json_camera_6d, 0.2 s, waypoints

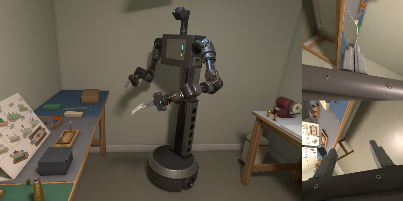R -208 -105 1647, -53 78 -33, 30 54 79, 67. L -35 28 1204, -92 22 31, -32 -90 -31, 0. Base. Camera 596, 6 -95 -31
{"right": {"position": [-0.208, -0.105, 1.647], "rotation": [-0.794, -0.317, 0.518, 0.299, 0.538, 0.788], "gripper": 0.067}, "left": {"position": [-0.035, 0.028, 1.204], "rotation": [-0.214, 0.384, -0.898, -0.318, -0.897, -0.307], "gripper": 0.000}, "base": [0.000, 0.000, 0.000]}

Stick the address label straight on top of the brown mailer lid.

{"right": {"position": [-0.209, -0.105, 1.648], "rotation": [-0.794, -0.316, 0.519, 0.301, 0.537, 0.788], "gripper": 0.067}, "left": {"position": [-0.038, 0.028, 1.205], "rotation": [-0.213, 0.383, -0.899, -0.321, -0.896, -0.306], "gripper": 0.001}, "base": [0.023, -0.001, -0.079]}
